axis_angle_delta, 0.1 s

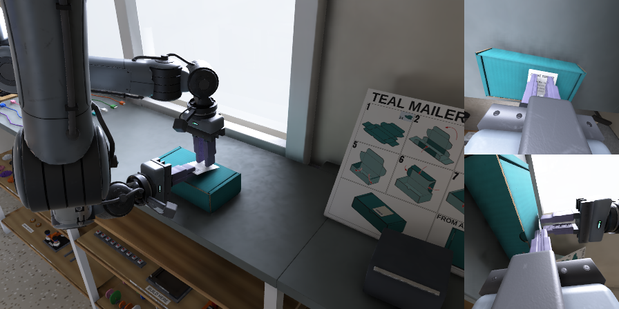R 347 -40 77, 99 -2 -17, 17 -1 99, 0. L 408 -42 80, 0 0 -100, -2 -100 0, 20. Base. Camera -153 -593 565, 66 54 -52, 63 -78 -2

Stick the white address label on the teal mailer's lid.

right position: 0.0 0.0 -0.1; rotation: -0.60 0.79 -0.15 0.1; gripper: 0.0
left position: -0.1 0.0 -1.1; rotation: -0.22 -0.49 0.84 0.2
